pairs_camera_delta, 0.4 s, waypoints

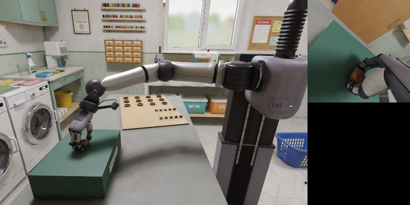R -241 145 588, -3 94 34, -37 31 -88, 22, tips 13 24 103, 19 59 105, 5 59 105, -8 34 51. Base. Camera 1315, 2 -94 -34

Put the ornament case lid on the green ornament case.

position x=+3 y=-36 z=-13 rotation rx=+0.1 ry=+0.0 rz=+0.0 grip=+1 thumb thumb_x=+0 thumb_y=-1 thumb_z=+1 index index_x=+1 index_y=+0 index_z=+0 middle middle_x=+0 middle_y=+0 middle_z=+0 ring ring_x=+0 ring_y=+1 ring_z=+0 | base forward=+0 left=+0 turn_left=+0.0
